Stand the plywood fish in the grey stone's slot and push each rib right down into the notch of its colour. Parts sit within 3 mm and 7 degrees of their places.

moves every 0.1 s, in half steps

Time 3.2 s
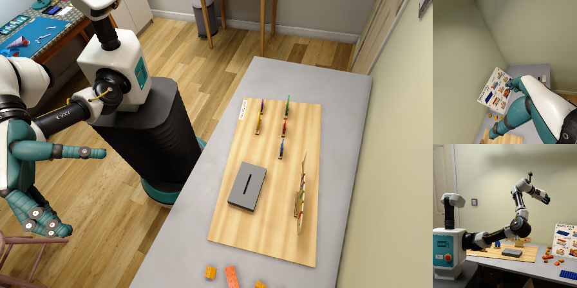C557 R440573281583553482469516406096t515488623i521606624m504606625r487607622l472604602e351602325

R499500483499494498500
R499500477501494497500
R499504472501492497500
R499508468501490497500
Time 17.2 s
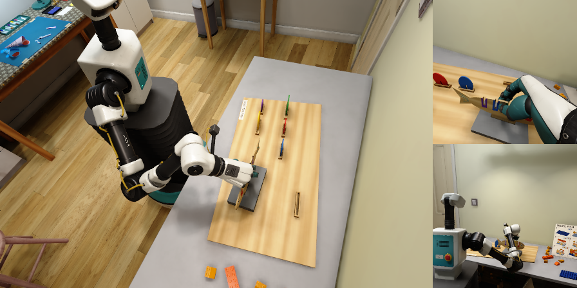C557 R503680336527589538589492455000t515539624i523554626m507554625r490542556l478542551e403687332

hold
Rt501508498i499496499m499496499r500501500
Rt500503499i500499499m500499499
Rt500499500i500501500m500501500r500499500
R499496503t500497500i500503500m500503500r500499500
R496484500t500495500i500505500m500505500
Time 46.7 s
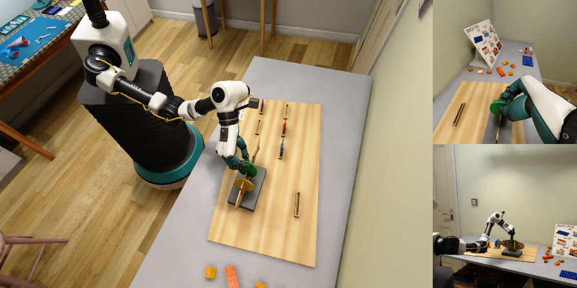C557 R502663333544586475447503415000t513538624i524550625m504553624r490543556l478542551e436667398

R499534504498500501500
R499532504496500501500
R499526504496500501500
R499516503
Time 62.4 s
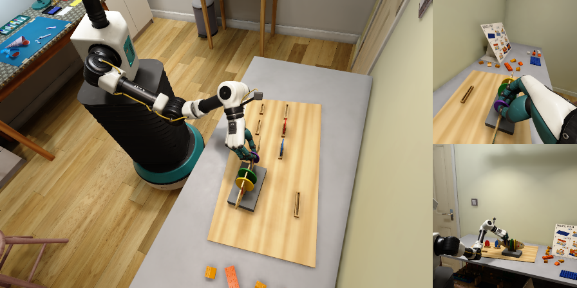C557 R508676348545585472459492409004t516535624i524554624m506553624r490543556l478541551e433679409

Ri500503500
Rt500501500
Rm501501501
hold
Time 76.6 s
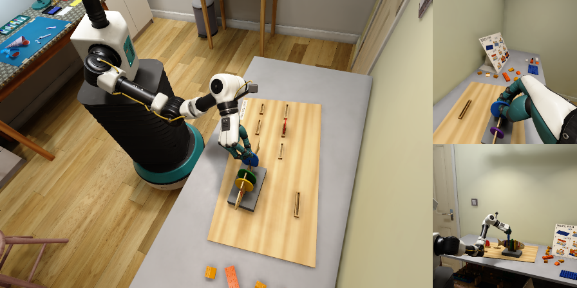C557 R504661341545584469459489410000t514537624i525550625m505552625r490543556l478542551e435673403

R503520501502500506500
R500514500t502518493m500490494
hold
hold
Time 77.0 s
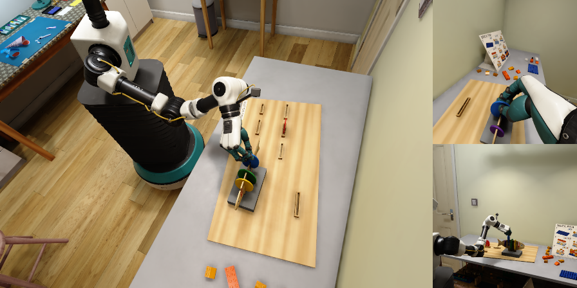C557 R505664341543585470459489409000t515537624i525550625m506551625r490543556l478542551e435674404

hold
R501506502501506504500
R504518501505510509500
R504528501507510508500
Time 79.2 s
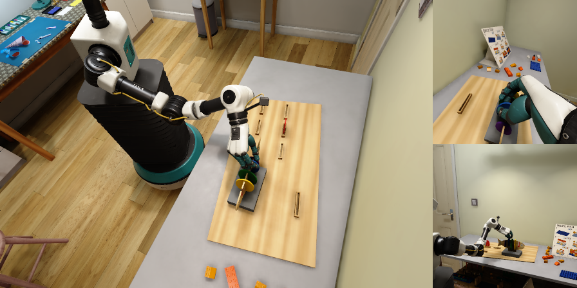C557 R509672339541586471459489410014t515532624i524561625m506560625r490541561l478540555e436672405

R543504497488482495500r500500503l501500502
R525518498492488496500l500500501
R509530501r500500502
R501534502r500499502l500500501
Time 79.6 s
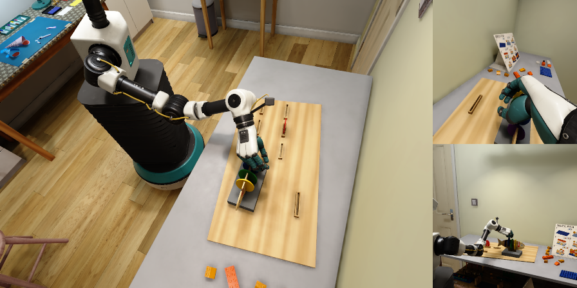C557 R518674338546583469468483407013t515533624i524561625m506561625r490541564l478540558e436673405

R501538504l501499502
R503538501r500499502l501499501
R503528501
hold
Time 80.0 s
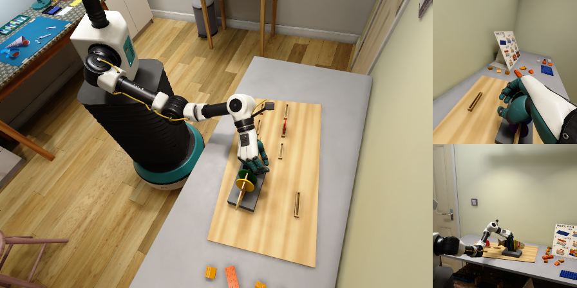C557 R518679338546583469468483407013t515533624i524561625m506561625r490540565l479539559e435674406

Rr500500502
hold
hold
R499498503t500489501i500511501m500512500
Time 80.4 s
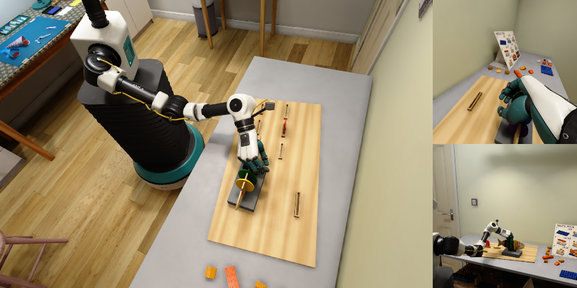C557 R518679338545584469469482407014t515532624i524561625m506561625r490540565l479539559e435674406

R499480504t500489501
R502452508499494498500t500491500i500508500r500501502
R503430516499486498500r500501500
R507444527499476498500r500500499
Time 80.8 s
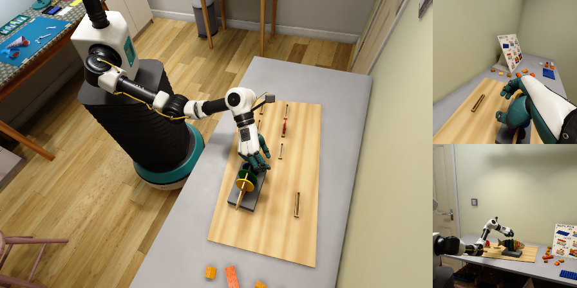C557 R519673339547584471473483405035t515522625i524571625m507572625r490540567l479539559e436672406

R512472536502468499500
R517494541503464501500
R517498541503462501500
R517502541503462503500
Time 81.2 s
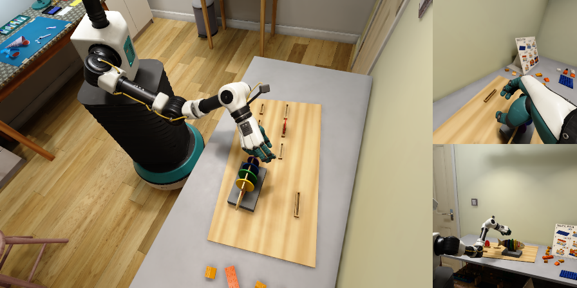C557 R523670348552584486499484401036t515522624i524572625m507572625r490540566l479539559e435675406

R517500539503462501500
R517500539503462501500
R517502541503462501500
R519500540501462502500
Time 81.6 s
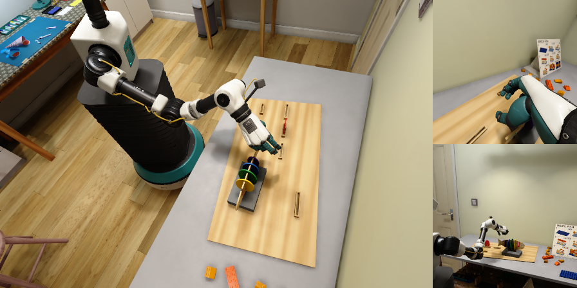C557 R527671356552585502526486404036t515522624i524572625m507572625r490540566l479539559e433678405

R519502540501462502500
R519502540503462501500
R519504540503462501500
R519504540503462501500
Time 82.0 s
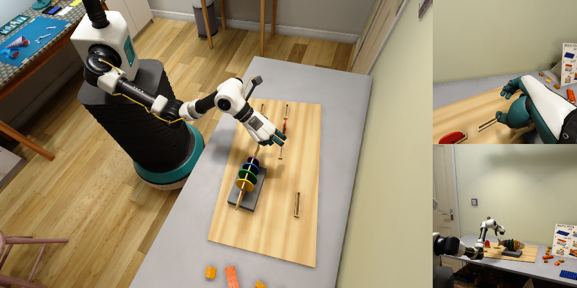C557 R531672365549586516550488414036t515522624i524572625m507572625r490540566l479539559e432678405

R520504542503462503500
R520506542503462503500
R520508542503462501500
R522512541503462501500
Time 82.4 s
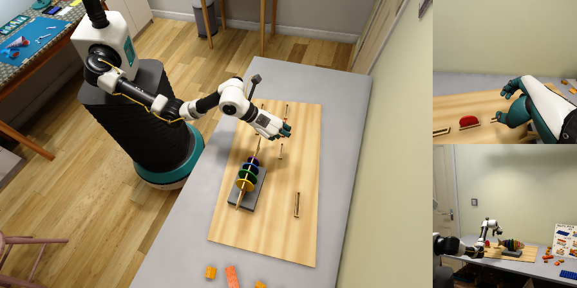C557 R535674372542586528569490428036t515522624i524572625m507572625r490540566l479539559e433676404

R523516545503462501500
R523522547503462501500
R524528549503462501500
R523528545503466501500
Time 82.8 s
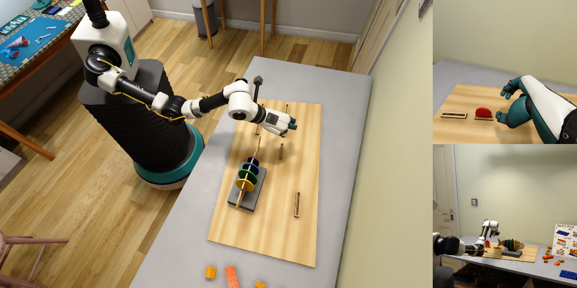C557 R540680383530586541587493452036t515522624i524572625m507572625r490540566l479539559e435672404

R520526542503470501500
R514518531500478500500
R507512521500486500500
R502504512
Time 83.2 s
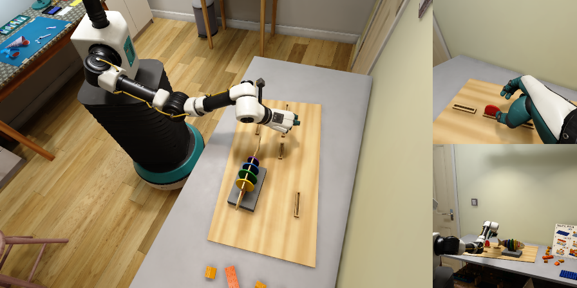C557 R543684388523586545593493464036t515522624i524572625m507572625r490540566l479539559e438669405

hold
R499496503500500500500
hold
hold
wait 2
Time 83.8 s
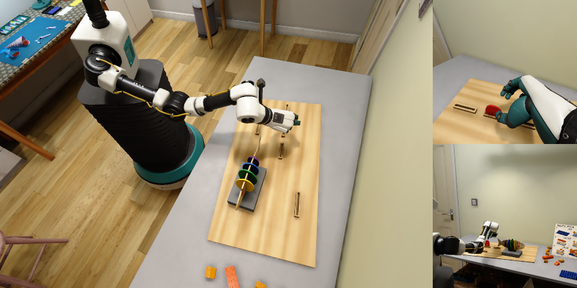C557 R543685389523586546593494465036t515522624i524572625m507572625r490540566l479539559e438668405

R499506509500498500500t500506500i500495500m500495500
R502520514
R505536522t500505500i500495500m500495500
R508542525498498501500t500505500i500495500m500494500
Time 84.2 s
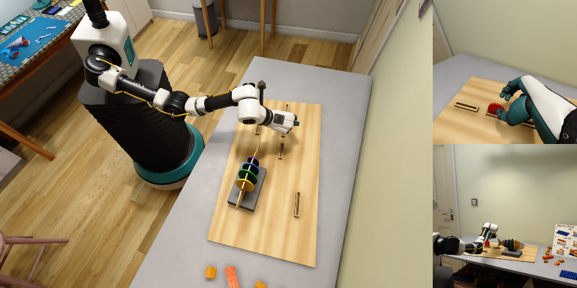C557 R544690391522586546594494466024t515527624i524566625m506567626r490540566l479539559e438669407

R507536523t500504500i500495500m500495500
R504524518t500504500i500495500m500494500
R501512510t500504500i500495500m500494500
Rt500504500i500495500m500494500
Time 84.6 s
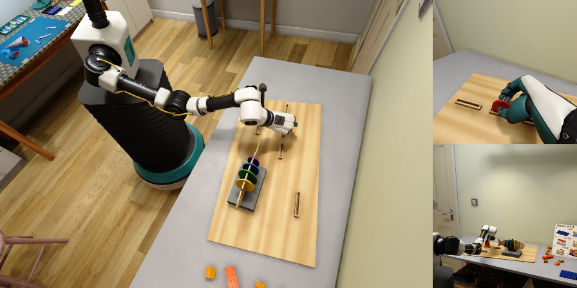C557 R546696394521586546594494467012t515533624i524560625m507559626r490540566l479539559e438671409

Rt500505500i500495500m500494500
Rt500505500i500495500m500494500
R497494503t500505500i500494500m500494500
Rt500505500i499495500
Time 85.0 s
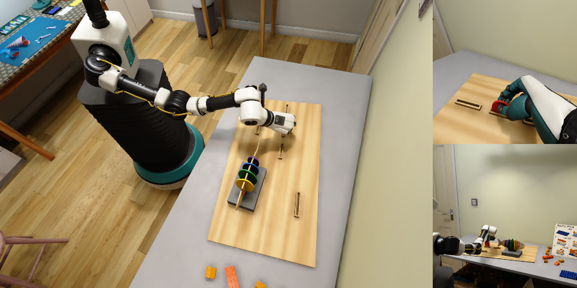C557 R546696394522586545594494467002t515537625i524553626m507553627r490540566l479539559e438670409

Rt500504498i499499499m499497498r500500499
Rt501509496i499498498m499496496r500500497l500500498
Rt501512495i499497498m499494496
Rr500500497l501500497
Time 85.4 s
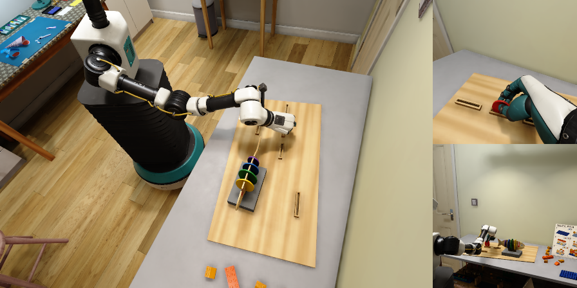C557 R546696394521586546594494467000t515539624i524553625m506553625r490540564l479539557e438671409

Rt501510497i499496498r500500497
Rr500500497l501501498
Rr500500497l500500498
R496488501t502515495i499494498m500491496r500500497l500500498
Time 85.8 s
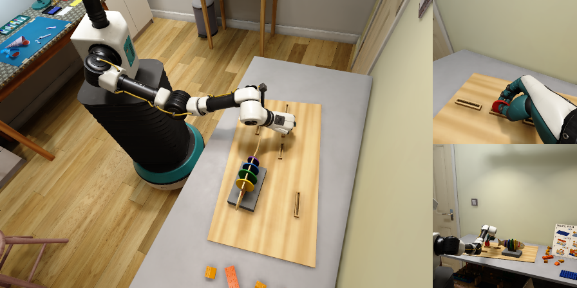C557 R546696394521586546594494467000t515538624i524553625m506553625r490540560l479540554e438671409

R496472501t502518493i498492497m499490495l500500498
R498452501t502518493r500501498l500501498
R498436501t502518493m499489495l500501498
R489422493502506499500m500490495r499501498
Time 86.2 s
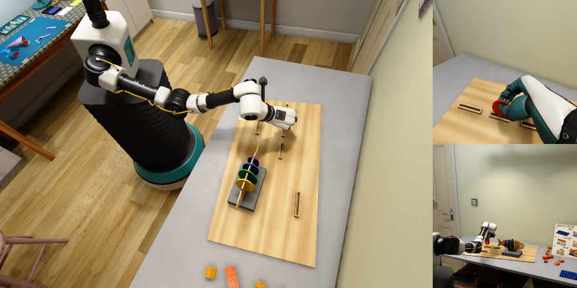C557 R546686394522586546594494467000t515539624i523553625m506552625r491540558l479541552e439668409

R478408478503516501500
R466408458504526501500
R458420446504534501500r500502499l500501499
R453436439505538503500
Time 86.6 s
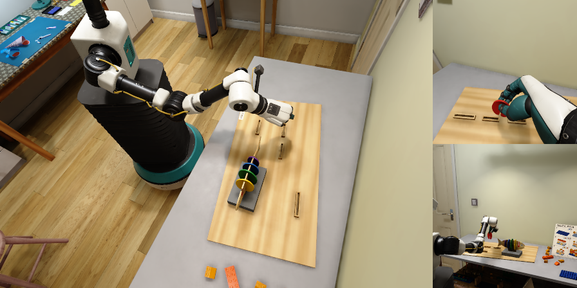C557 R539670385530585543586496449000t515539624i523553625m506552625r490542556l478541551e438668405

R453440437505540503500
R451444438507540502500
R451450438507540502500
R451460438505540503500
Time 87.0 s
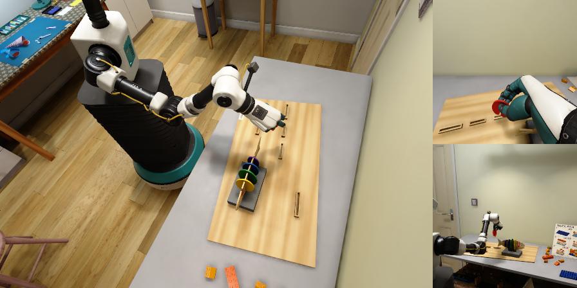C557 R531661373539584538570499429000t515539624i523553625m506552625r490542556l478542551e436669400

R453466437505540503500
R453474439505538503500
R453476439504538501500
R453480439504540501500
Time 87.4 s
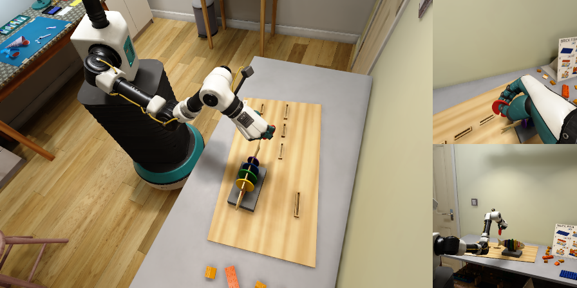C557 R521655358549583527545503411000t515539624i523553625m506552625r490542556l478542551e433669395

R453484439505540503500
R453488439505540503500
R453492439505540503500
R451494438505540503500
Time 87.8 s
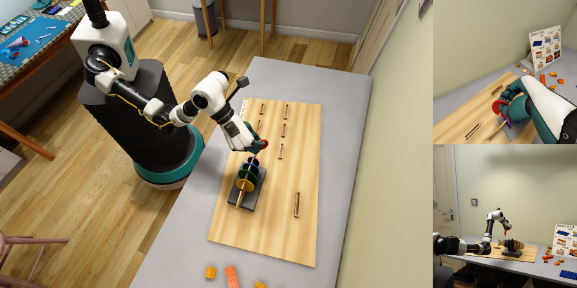C557 R512653344554583516518508402000t515539624i523553625m506552625r490542556l478542551e431668390

R453496437505540503500
R453496439504540501500t501518493
R453496439504540501500
R453496439505540503500
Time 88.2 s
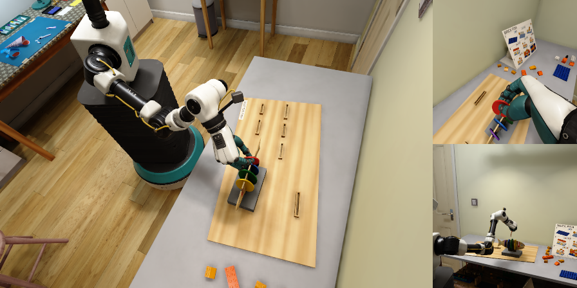C557 R503653331556583504490511401000t515539624i523553625m506552625r490542556l478542551e428666386

R455496439505540503500
R456498441505540503500
R457500444504538501500
R463506451504532501500
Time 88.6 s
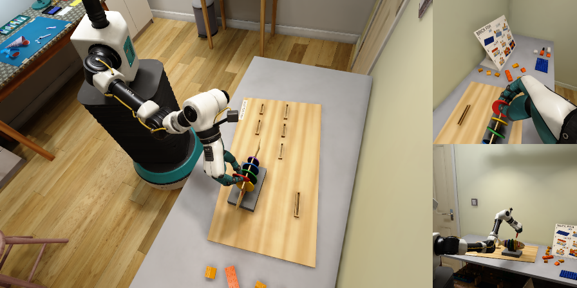C557 R495654318554584492464515408000t515539624i523553625m506552625r490542556l478542551e427663382

R473516467503522501500
R484522482501512502500
R492524494500506500500
R496516501
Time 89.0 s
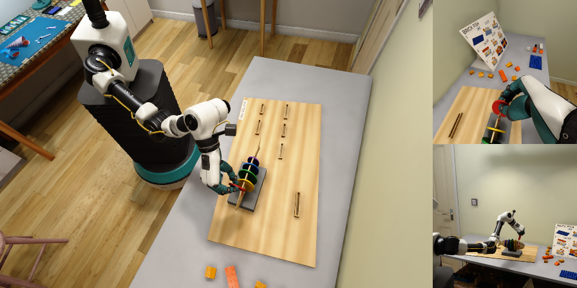C557 R492659314553584489456516411000t515539624i523553625m506552625r490542556l478542551e426663380

R499508504
hold
hold
hold
Rt500518493i499493498m499489494
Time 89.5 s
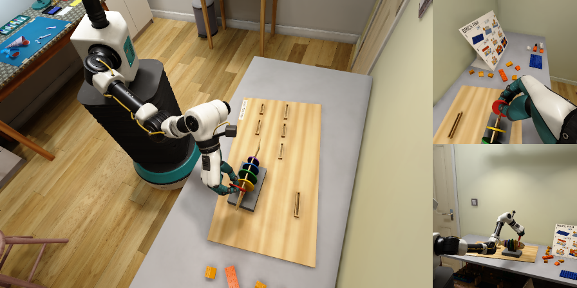C557 R492660314553584489456516411000t515539624i523553625m506552625r490542556l478542551e425664380

hold
hold
hold
hold
R503498501498494501500
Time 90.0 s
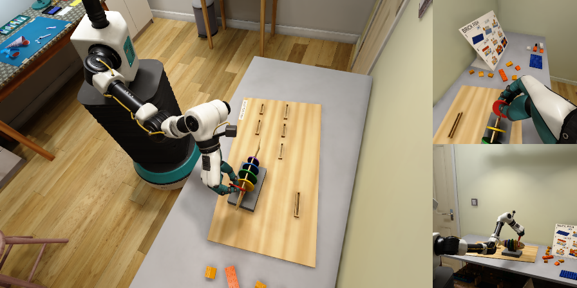C557 R492660314553584489456516411000t514539624i524553625m504552625r490542556l478542551e425664380

R508502499499490503500
R507508502499492503500
R504510505500494500500
R501516508
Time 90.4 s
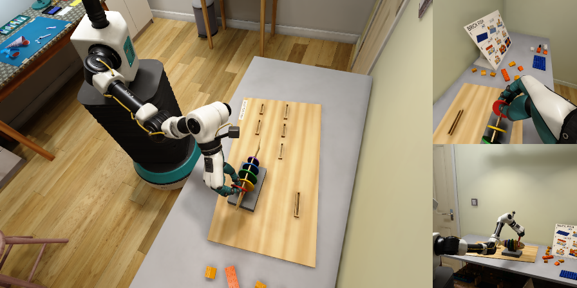C557 R494662314553585491461515409000t514539624i524553625m504552625r490542556l478542551e425665380

R497518509
R497522509
R501526508501500502500
R504518505
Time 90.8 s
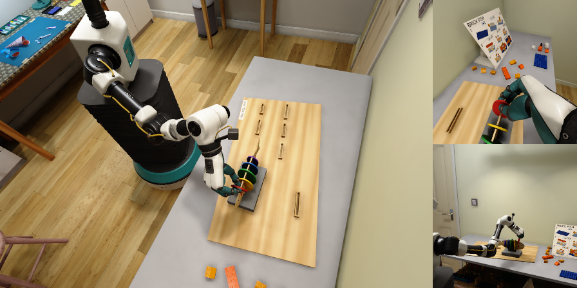C557 R494666315553584491462515409000t514539624i524553625m504552625r490542556l478542551e423668380

hold
hold
hold
R499506504i498492496m501490494
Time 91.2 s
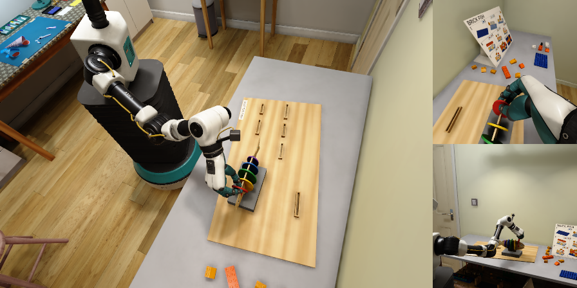C557 R494667315553585491462515409000t514539624i524553625m504552625r490542556l478542551e423669381

R502512508497498503500
R504516513487498506500
R505514515480498509500
R505514517472500511500
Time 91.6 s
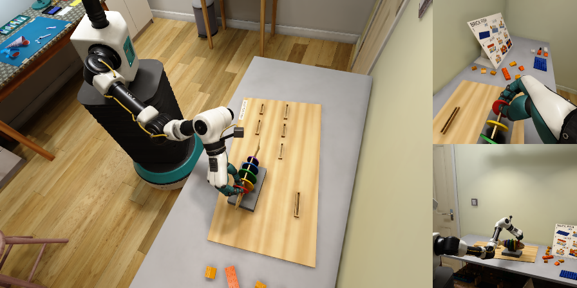C557 R495671317549586484462504407000t514539624i524553625m506552625r490542556l478542551e423672383

R505514517472500511500
R502516514478500509500
R501518508487500506500
R499512503492500502500
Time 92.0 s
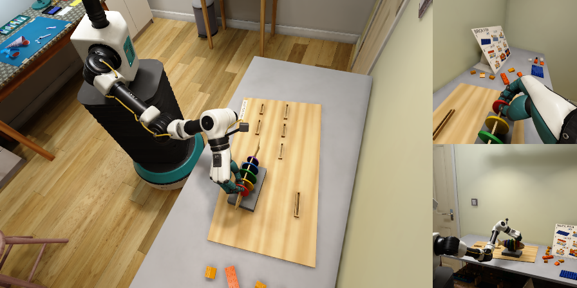C557 R496674319544586473462490408000t514539624i524553625m506552625r490542556l478542551e423678388

hold
hold
hold
R499496503t500509497i499496499m500495498
Rt499500500i500499500m500499500
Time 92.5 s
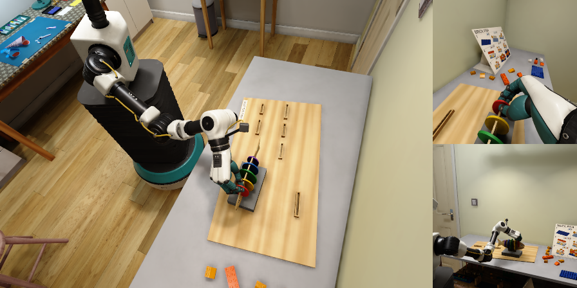C557 R496674318544585472463489408000t515539624i524553625m507552625r490542556l478542551e422678388

Rt500498500i500502500m500502500
R496496501t500496500i500504500m500504500
Rt500495500i500505500m500504500
R501494502i500503500m500503500
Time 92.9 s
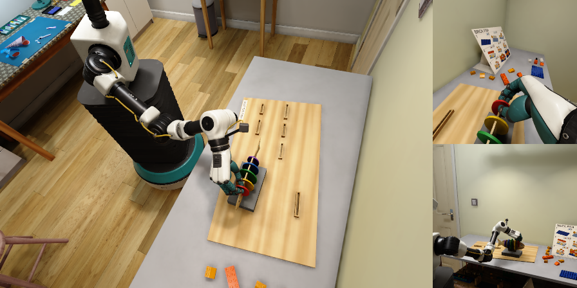C557 R495674318544585472463489408006t515536624i524557625m507556625r490542556l478542551e422678388

R512490498505496496500t499496500
R528484495511492494500
R545484490518488492500m500502500r500500501l500500501
R554488491522486489500t500500501i500501500r500500503l500499504
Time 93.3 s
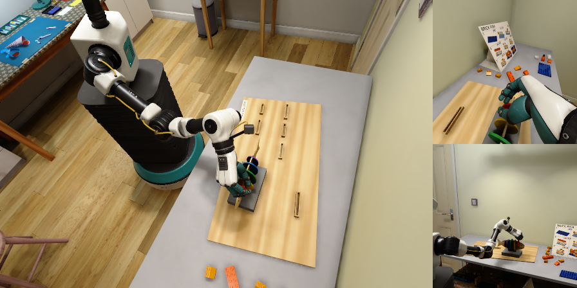C557 R503673317549586483468499405012t514532624i524558625m507559625r490542557l478542551e426673387

R544502494518488490500i500502500m500502500r500499503l501497504
R527516498511492494500t501501500r500498506l500499504
R513526500l500500503
R503532503r500500504l500500503
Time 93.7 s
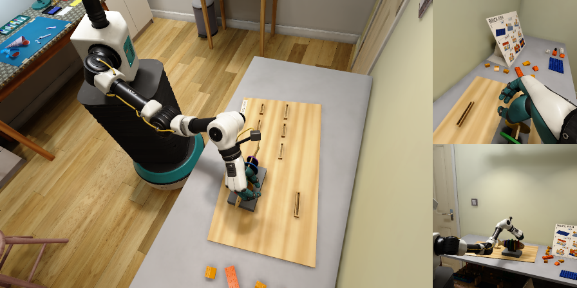C557 R508676316552585491473507404012t515533624i524560625m507560625r490540562l478540556e429667387

R500538506r500500503
R500534506r500500503l501500502
R500522506r500500504l501500502
hold
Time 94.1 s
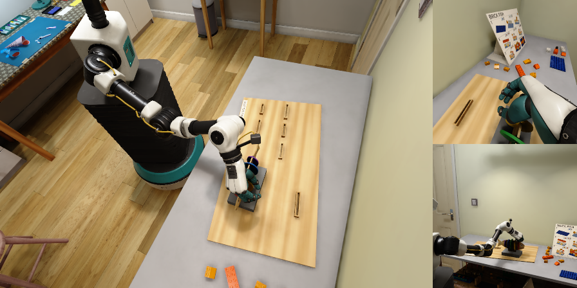C557 R508680317552585491473506404012t515533624i524560625m507560625r490541565l479540559e428670388

Rr500500503l500499501
hold
R501512504501500497500
Rr500499503
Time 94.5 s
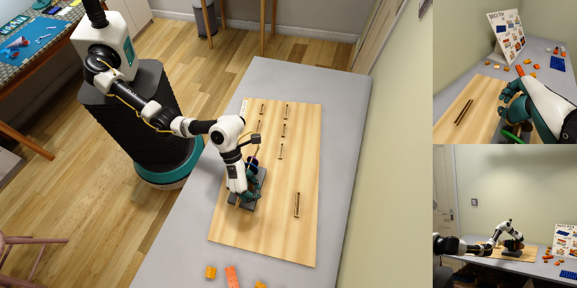C557 R509680317552585491473506404012t515533624i524560625m507560625r490540565l479539560e428669388

hold
R499506504
R499492503500500500500r500500502
R497472503
R493446504
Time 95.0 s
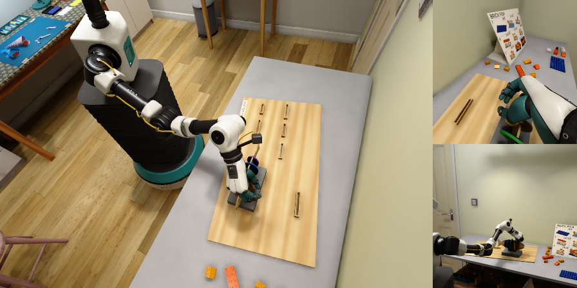C557 R509679317551586492474507404012t515533624i524560625m507560625r490540568l479539560e429668388

R478434509497504499500r500500499
R459442517496506501500
R445460526497508503500
R436472529495510504500r500501499
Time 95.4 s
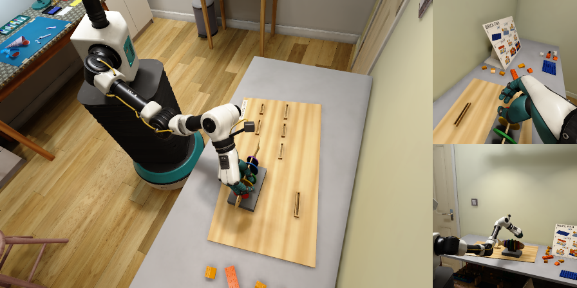C557 R502668319551585488470504405012t515533624i524560625m507560625r490540567l479539560e427669386

R434480529495512504500
R435482527495512504500
R445484524497508505500
R458488520499506504500
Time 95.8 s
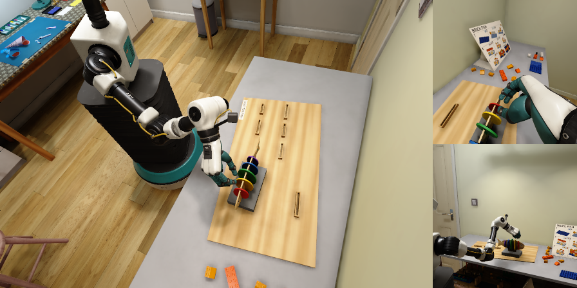C557 R490665324547586482463501407012t515533624i524560625m507560625r490540566l479539560e421676384

R473490513
hold
R495496504
hold
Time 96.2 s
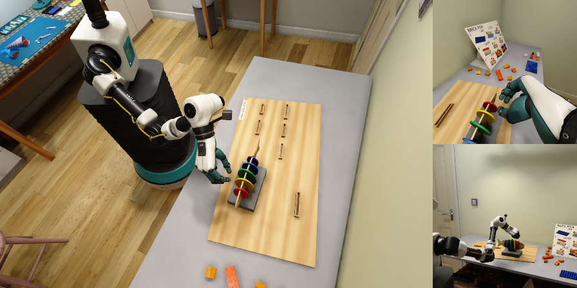C557 R486665326546587481462500408012t515533624i524560625m507560625r490540566l479539560e420677384

hold
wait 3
R498482501500492500500t500488500i500512500m500513500
R498468501498484501500t500477500i500523500m500522500
R496450499497474499500t500480500m500519500
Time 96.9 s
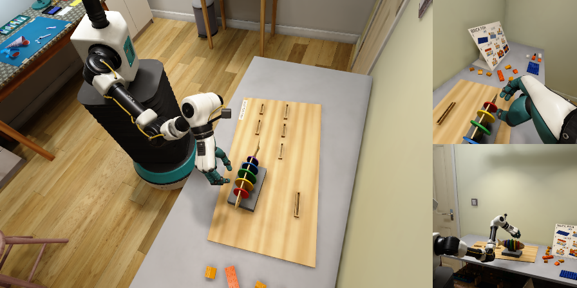C557 R486662326547587483467500406036t515522624i524572625m507573626r490540566l479539560e419676382

R496444501499468498500
R496446501500472500500
R498460501500480500500
R499478503500488500500
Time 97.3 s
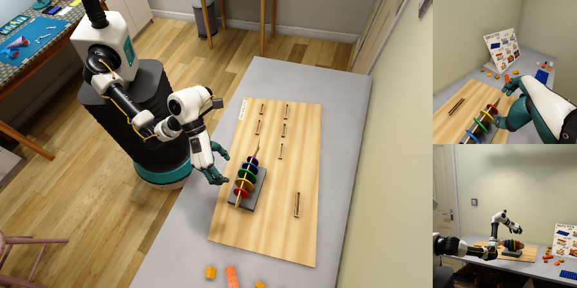C557 R486654326549587491483500401057t515511624i524583625m507582626r490540566l479539560e418672377

R499488503
hold
hold
hold
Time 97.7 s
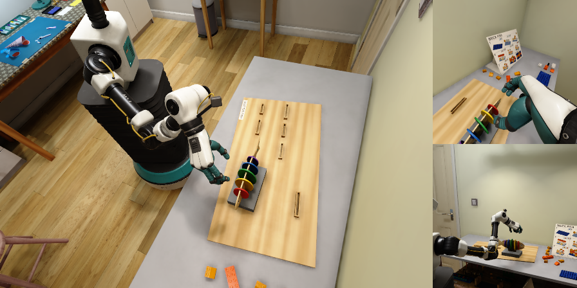C557 R486652326550587493487500401058t515510624i524583625m507582626r490540566l479539560e418671377

hold
hold
hold
hold
